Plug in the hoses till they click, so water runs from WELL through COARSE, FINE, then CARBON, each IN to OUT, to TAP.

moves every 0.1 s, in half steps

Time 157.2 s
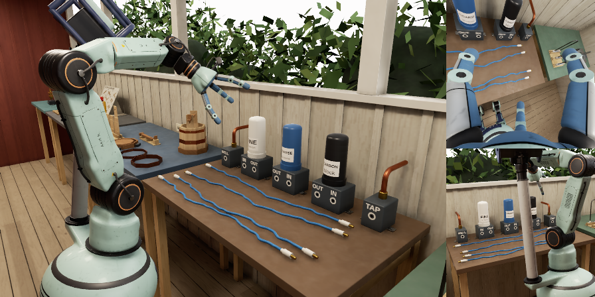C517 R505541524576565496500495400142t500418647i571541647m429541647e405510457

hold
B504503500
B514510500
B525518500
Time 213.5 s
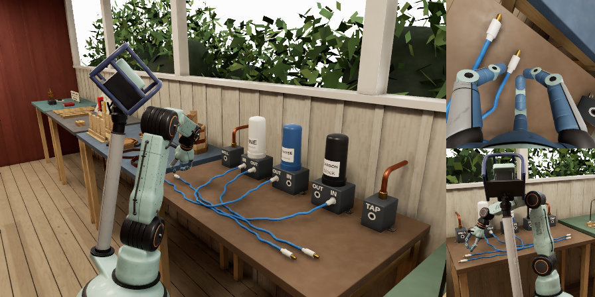C517 R446636627474586544580493560019t500464646i512507647m498501643e446556518

hold
R502522501
R502544499502502501500
R502548499
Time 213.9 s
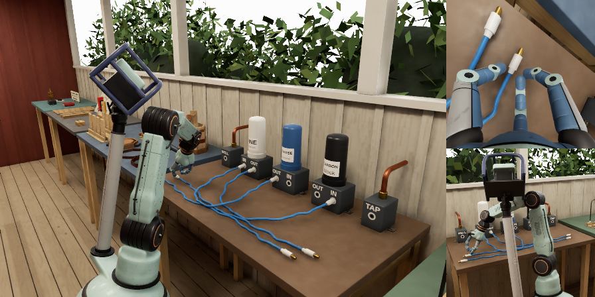C517 R446641627474586544580493559019t500464646i512507647m498501643e446556519

R500538500
R500522500
hold
hold
hold
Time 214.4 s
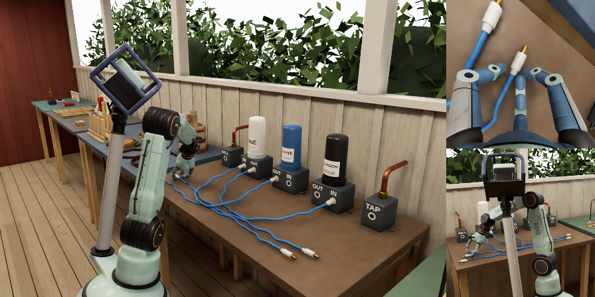C517 R446646627474586545580493559019t500464646i512507647m498501643e447557521

Rt500504501i495497500m498501504
R498502499
Rt500505500i495497500m500501503
R498504499t500506500i494497499
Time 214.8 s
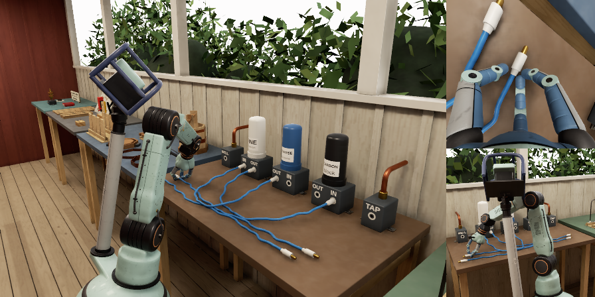C517 R446647627474586545580493559015t500468647i509505648m495502647e447557521

Rt500506500i495497499
R501506498t500506500
Rt500506499m502500499
R500508500t500506500
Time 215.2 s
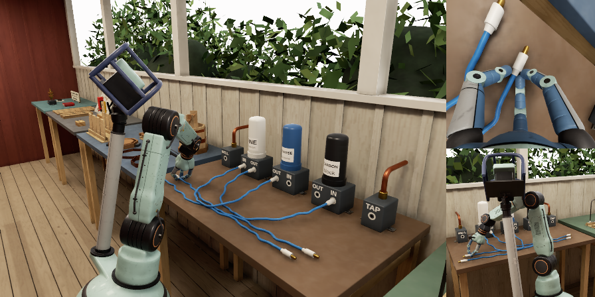C517 R446647626474586545580493559011t500474647i507504648m495502647e447557521

Rt500505500
Rt500505500
Rt500507497i487492492m511495493
Rt500522488i469482474m529485476
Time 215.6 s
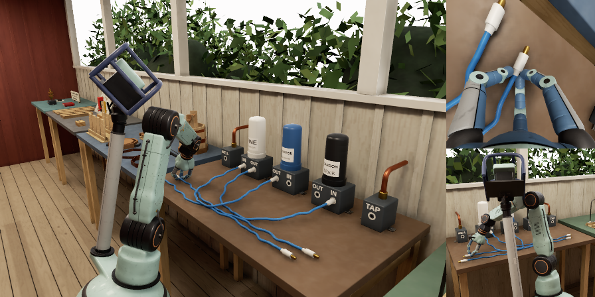C517 R446647626474586545580494559007t500478646i506503648m495501647e447557521

Rt500535477i457476452m541478454
Rt500538473i457476446m543478447
Rt500537474
R500504500i458477447m543479448
R500500500
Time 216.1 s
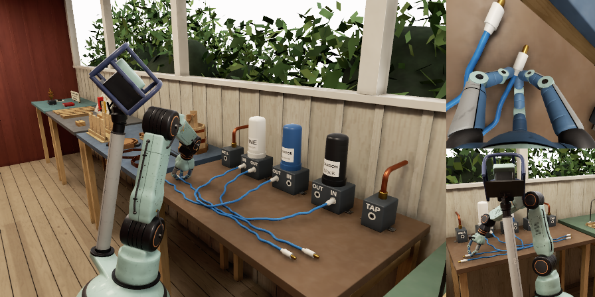C517 R446647626474586545580493559004t500479645i503501646m495499646e447557521

R500482500501504498500
R502456501500508500500t500535476i460478451m542480452
R509422505500514500500t500530482i463480461m538482462
R517406513500522500500t500527485i466482467m535483467
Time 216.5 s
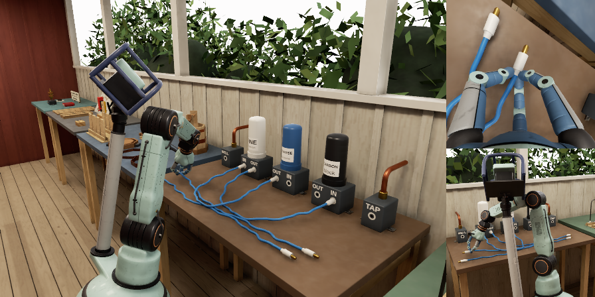C517 R446641626476586546583493556004t500479645i504501646m495499646e446556517

R523428516500538500500
R524466517500552500500
R526484519500558500500t500529483i464481463m537482464
R529490522500558500500t500533480i462479457m540481458
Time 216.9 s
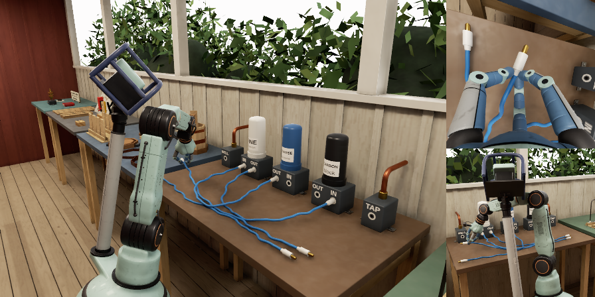C517 R451628630491586551596493528004t500479646i504501646m495499646e445555514

R534498526500558500500t500536476i459478450m542479451
R536502526500560500500t500537474i458477447m543479448
R538504529501560498500
R540504529501560498500
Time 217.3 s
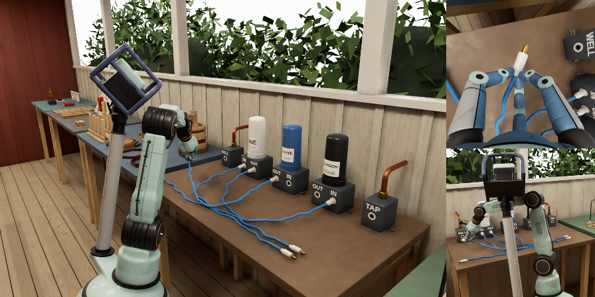C517 R461628636516586548598493480004t500479645i504501646m495499646e446556521

R540504529500560500500
R538504529500560500500
R538504529500560500500
R538504529500558500500
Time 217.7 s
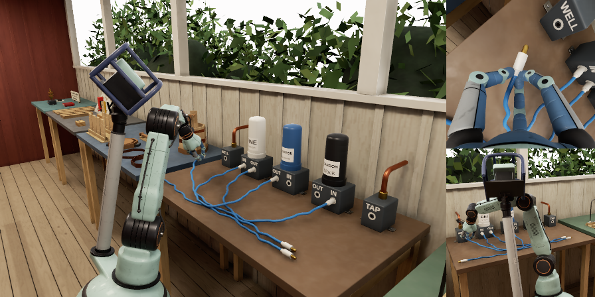C517 R470628642535586536580493440004t500479645i504501646m495499646e446560533

R538510529501554498500
R540520529501546498500
R543536532500532500500
R545546535500520500500
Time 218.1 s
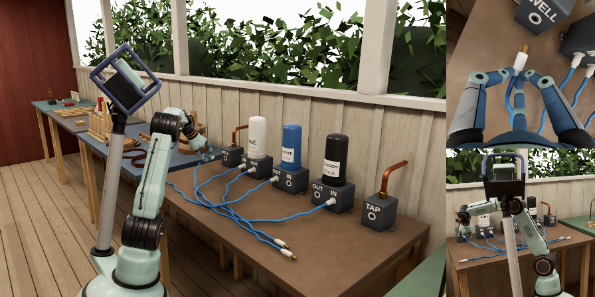C517 R479633648545586523556492417004t500479645i504501646m495499646e446567548

R537534531501510498500
R529516522
R519504513
R511500507
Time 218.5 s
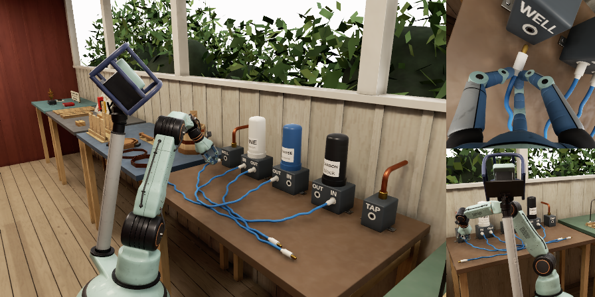C517 R486638653547586521552492415004t500479645i504501646m495499646e448571554

hold
R499498502
hold
R500500500
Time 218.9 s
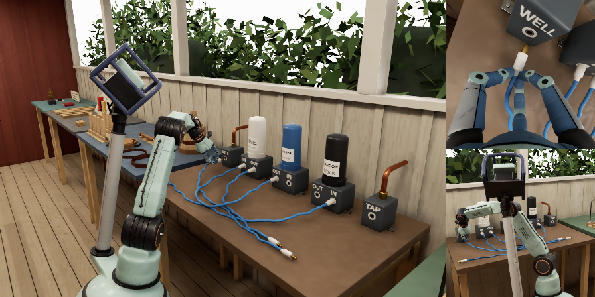C517 R486638654547586521552492415004t500479645i504501646m495499646e448571555

R502500501
R510498511499500502500
R518496519499498502500
R521498522
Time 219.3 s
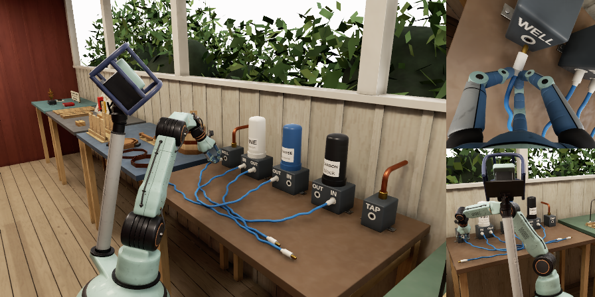C517 R489637656546586521553492416004t500479645i504501646m495499646e448573557

R522500518
R523500516
R523500516
R524498519
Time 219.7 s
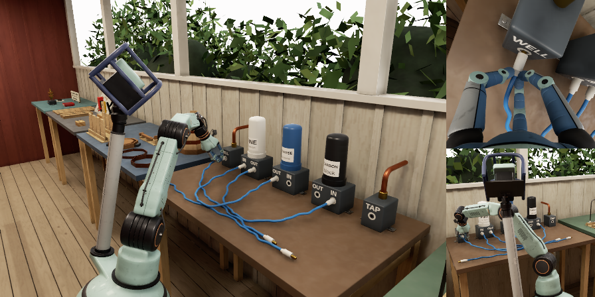C517 R492637660546586521554492416004t500479645i503501646m495499646e450576560

R524500519
R523502514i459477448
Rt500536475
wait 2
R511502507
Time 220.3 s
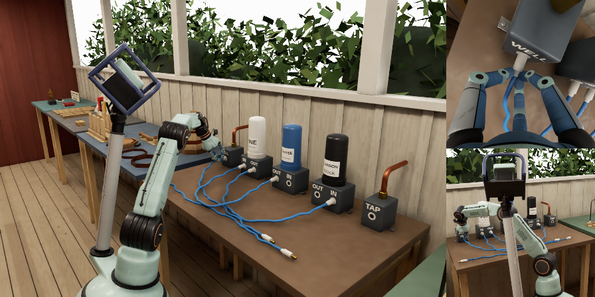C517 R493637660545587521554492416003t500480645i503501646m494499646e450578562

R505502503
R500500500
R497500497
hold
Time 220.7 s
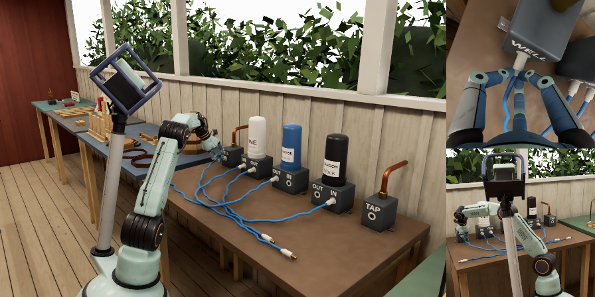C517 R493637660546586521554492416004t500479645i503501646m495499646e450577561

R499500498
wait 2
Rt500503496i482491485m520493485
Rt500479499i509506501m503502497
Rt500481497
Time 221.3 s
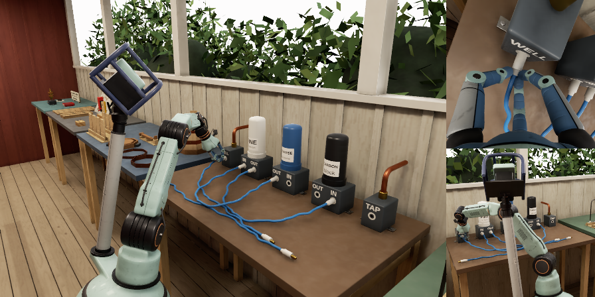C517 R493637660546586521553492416009t500474644i506501646m495499645e450576561

Rt500478498
R498500499t500496501i502503500
Rt500504503
Rt500508503
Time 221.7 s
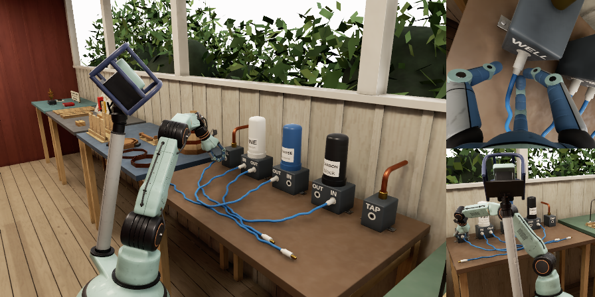C517 R493637660546586521553492416022t500459645i512507647m497502643e450576561

Rt500505502
hold
hold
hold
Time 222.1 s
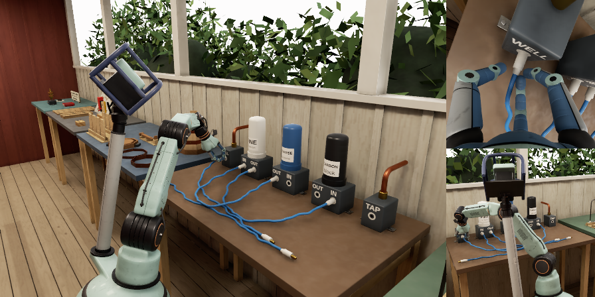C517 R493637660546586521553492416019t500464647i512507647m497502643e450576561

R494478492500502500500
R487456480500506500500
R489438449500514500500
R497432420499524502500
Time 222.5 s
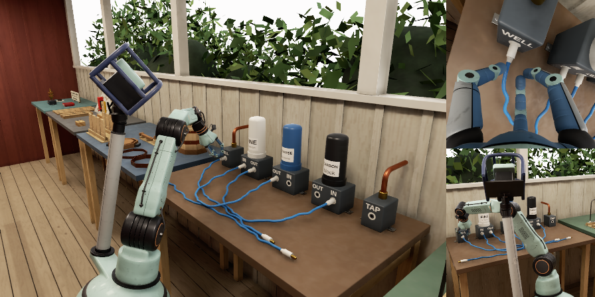C517 R491629654547586519549492413019t500464647i512507647m497501643e449573556

R515448392499530502500
R531474376499534502500
R540488368499536502500
R540492368499538504500
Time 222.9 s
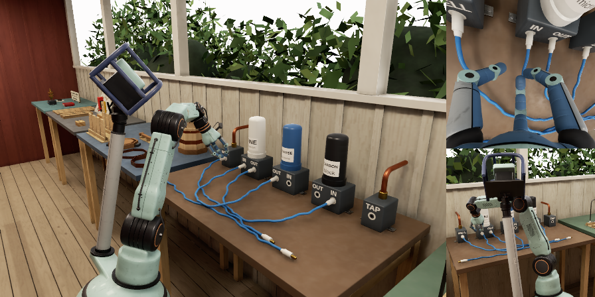C517 R497621625549587507524494403019t500464647i512507647m497501643e449563538

R538492367499538504500
R540492366497536503500
R540492368498536501500
R540496368499536502500
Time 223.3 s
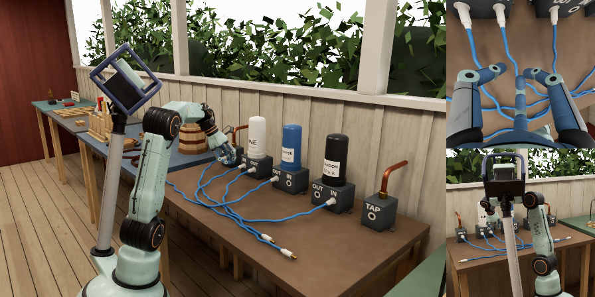C517 R505620596547588494497494400019t500464647i512507647m497501643e447557521

R540498368499536504500
R540500366497536503500
R542504366498536501500
R540506368498534499500
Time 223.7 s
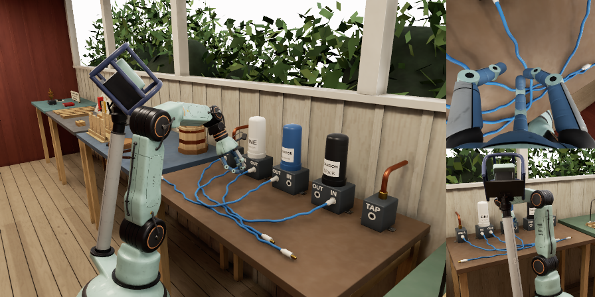C517 R514620568543589482472494404019t500464647i512507647m497501643e441554508

R540510366498534499500
R540512368498532501500
R542514366499532502500
R542516368498530499500
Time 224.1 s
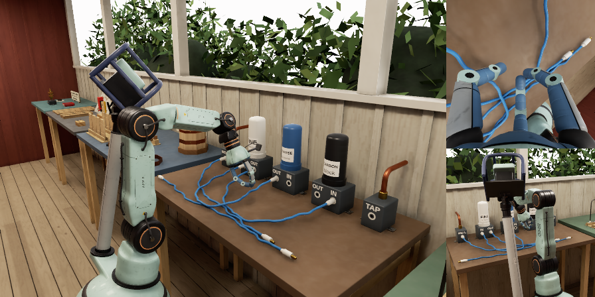C517 R522623539536589473450494413019t500464647i512507647m497501643e431553505

R539518370498530499500
R539520370498532499500
R542522366498532499500
R541522372498530499500
